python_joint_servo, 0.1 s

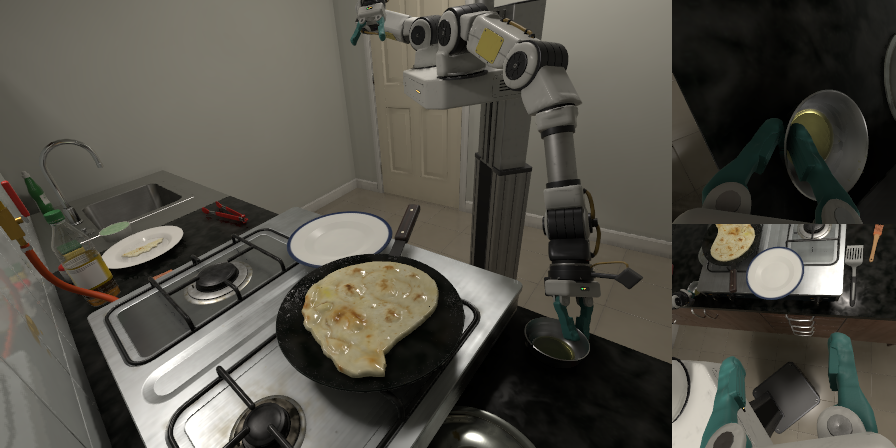R joints 52 77 126 141 103 -65 36, 291 60 537, 30 61 -73, 90 -44 0, 72. L joints 104 100 13 51 -56 -11 -127, 41 740 34, 16 62 -77, 94 14 31, 3. Torso joints 889. Camera 390 1150 534, 7 -88 -47, -99 0 -15
right.servo_j([0.908, 1.342, 2.201, 2.459, 1.793, -1.130, 0.629])
right.gripper.move(0.072)
left.servo_j([1.812, 1.751, 0.220, 0.897, -0.981, -0.188, -2.215])
left.gripper.move(0.003)
torso.move(0.889)

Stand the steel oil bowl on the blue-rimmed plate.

left.servo_j([1.811, 1.742, 0.216, 0.908, -0.973, -0.191, -2.217])
left.gripper.move(0.000)
